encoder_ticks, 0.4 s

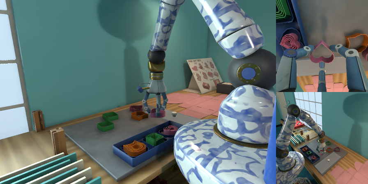R joints -13 27 -20 121 17 34 12, 446 -31 81, 0 1 -100, 85 -53 0, 49, tips 0 -33 146, 28 16 146, -28 16 146. Torso joints 515. Base. Camera -122 499 354, 78 -59 -23, -61 -79 -3
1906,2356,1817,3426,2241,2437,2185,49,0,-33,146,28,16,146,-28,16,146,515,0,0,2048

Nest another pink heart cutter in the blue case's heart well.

1993,2268,1940,3550,2125,2380,1774,34,0,-26,144,20,11,144,-20,12,143,515,0,0,2048
